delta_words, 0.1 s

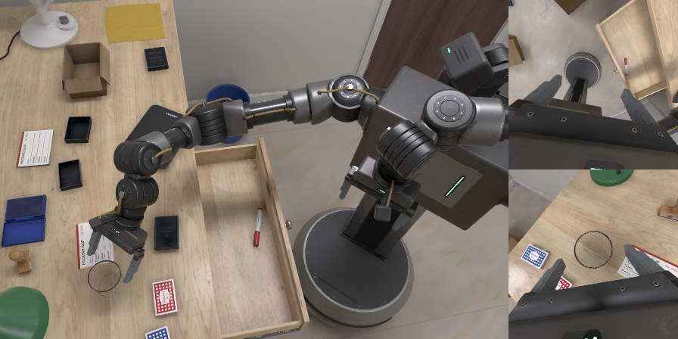R -299 1010 355, -37 74 -56, -83 1 56, 110. L 278 753 392, 0 100 0, -83 0 56, 110. Camera 1276, 5 84 53, 100 -5 0

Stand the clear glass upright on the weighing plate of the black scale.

R left 13 down 34 near 17 tipaway 0 L left 1
